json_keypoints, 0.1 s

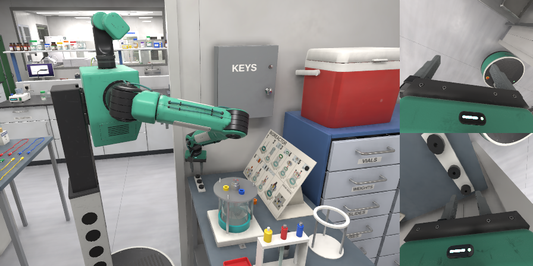R 444 -28 67, 13 18 -98, -84 54 -1, 40. L 482 627 130, 0 0 -100, 0 -100 0, 110. Base. Camera -71 -1137 736, 41 84 -35, 90 -44 -2
{"right": {"points": [428.9, -49.9, 183.6, 469.3, -44.4, 66.8, 418.7, -11.9, 66.3]}, "left": {"points": [482.4, 627.4, 250.0, 482.1, 562.2, 130.1, 482.2, 692.2, 129.9]}, "base": [0.0, 0.0, 0.000]}

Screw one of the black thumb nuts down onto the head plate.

{"right": {"points": [430.8, -47.2, 173.4, 471.2, -42.0, 56.5, 420.6, -9.3, 56.0]}, "left": {"points": [482.6, 627.6, 249.8, 482.2, 562.6, 129.8, 482.3, 692.6, 129.8]}}
